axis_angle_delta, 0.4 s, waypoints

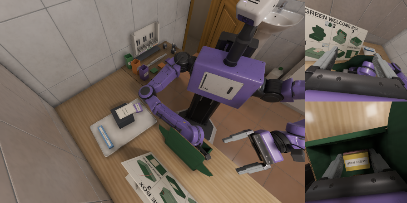R 479 19 36, 9 26 -96, 94 -33 0, 70. L 521 98 350, 60 -71 -36, -61 -70 37, 94. Base. Camera 740 -88 844, -49 -27 -83, -46 89 -2

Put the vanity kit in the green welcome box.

right position: -0.2 -0.6 2.0; rotation: -0.14 0.99 0.04 0.2
left position: 0.0 0.0 0.0
base: 0.0 0.0 0.0
